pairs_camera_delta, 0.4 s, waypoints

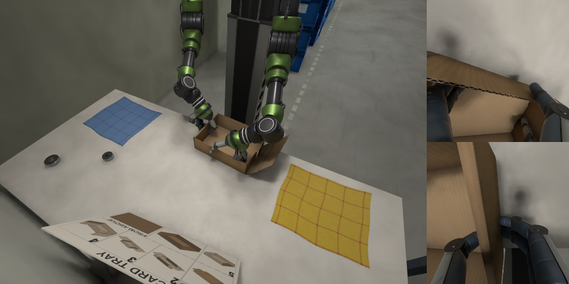R -26 -50 930, 15 72 68, -82 -29 49, 4, tips 0 -12 143, 12 10 144, -12 10 144. L 54 63 809, -30 57 76, -93 -36 -10, 112, tips 0 65 146, 12 -64 147, -12 -64 147. Base. Camera 693, -2 -66 -76

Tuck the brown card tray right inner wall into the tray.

R: position x=+1 y=+4 z=+4 rotation rx=+4.8 ry=-5.4 rz=+4.6 grip=-4 thumb thumb_x=+0 thumb_y=+19 thumb_z=-9 index index_x=+0 index_y=-11 index_z=-4 middle middle_x=+0 middle_y=-13 middle_z=-5 | L: position x=-2 y=+3 z=+10 rotation rx=+0.5 ry=-1.6 rz=+1.6 grip=-1 thumb thumb_x=+0 thumb_y=+0 thumb_z=+0 index index_x=+0 index_y=-3 index_z=-1 middle middle_x=+0 middle_y=+7 middle_z=+2 | base forward=+0 left=+0 turn_left=+0.0
